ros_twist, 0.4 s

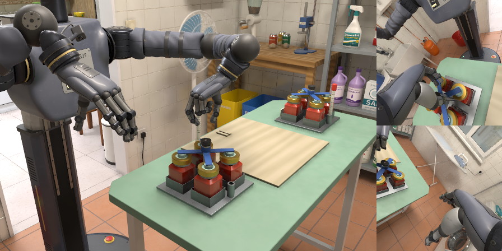R 490 -226 286, 0 0 -100, 94 34 0, 96, tips 15 -12 123, 21 106 124, 4 106 125, -13 107 122, -28 104 102. L 499 119 193, 1 0 -100, 69 72 1, 30, tips 15 -25 124, 24 -70 125, 6 -70 125, -10 -41 65, -22 -39 59. Base. Camera 990 -634 557, -54 74 -39, 81 59 -1

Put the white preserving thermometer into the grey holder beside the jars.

right_twist: {linear: {x: 0.000, y: 0.000, z: 0.000}, angular: {x: 0.00, y: 0.00, z: 0.00}}
right_gripper: {position: 0.096}
right_thumb: {thumb_x: 0.000, thumb_y: 0.000, thumb_z: 0.000}
right_index: {index_x: 0.000, index_y: 0.000, index_z: 0.000}
right_middle: {middle_x: 0.000, middle_y: 0.000, middle_z: 0.000}
right_ring: {ring_x: 0.000, ring_y: 0.000, ring_z: 0.000}
right_little: {little_x: 0.000, little_y: 0.000, little_z: 0.000}
left_twist: {linear: {x: -0.146, y: 0.184, z: 0.000}, angular: {x: 0.00, y: 0.01, z: 0.31}}
left_gripper: {position: 0.014}
left_thumb: {thumb_x: 0.001, thumb_y: -0.008, thumb_z: 0.000}
left_index: {index_x: 0.000, index_y: 0.011, index_z: 0.000}
left_middle: {middle_x: 0.001, middle_y: 0.006, middle_z: 0.000}
left_ring: {ring_x: 0.000, ring_y: 0.000, ring_z: -0.003}
left_little: {little_x: 0.002, little_y: 0.000, little_z: -0.006}
cmd_vel: {linear: {x: 0.000, y: 0.000}, angular: {z: 0.000}}
